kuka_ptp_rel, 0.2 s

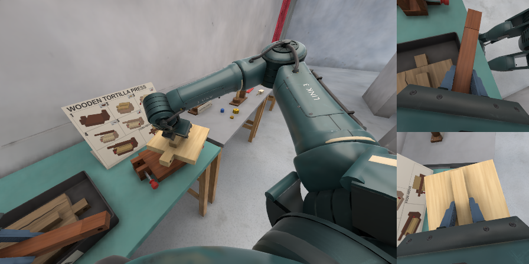R joints 115 33 -115 114 -107 91 131, 487 -198 182, 44 -40 -80, -76 -64 -10, 30. L joints 29 61 -23 117 101 -91 123, 364 227 115, -9 -55 -83, -99 16 0, 34. Torso joints 351. Base. Head -31 37. Camera 105 -46 493, 68 -42 -60, -52 -85 0

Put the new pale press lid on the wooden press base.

R: PTP_REL {A1 -1.97, A2 -5.87, A3 0.66, A4 -5.74, A5 1.89, A6 2.51, A7 7.45}
R: GRIP(18.8)
L: PTP_REL {A1 -0.01, A2 0.00, A3 0.00, A4 -0.05, A5 0.01, A6 -0.01, A7 -0.04}
L: GRIP(22.8)
